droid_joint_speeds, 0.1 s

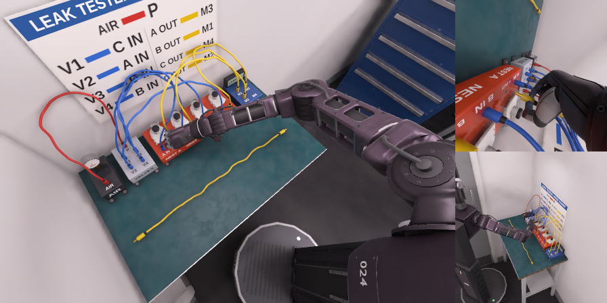R joints 37 57 -61 76 30 0 -33, 599 -343 895, 78 -36 -51, 42 91 0, 2, tips 14 27 90, 16 46 92, 5 37 53, -8 34 49, -17 31 46. Torso joints 746. Base. Camera 353 -13 1525, 5 -45 -89, -98 -19 4

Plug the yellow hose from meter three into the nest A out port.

[0.07, -0.03, -0.11, -0.11, 0.01, 0.08, 0.03, 1.00, 0.000, 0.000, 0.000, 0.000, 0.000, 0.000, 0.000, 0.000, 0.000, 0.000, 0.000, 0.000, 0.000, 0.000, 0.000, 0.000, 0.000, 0.000, 0.00]
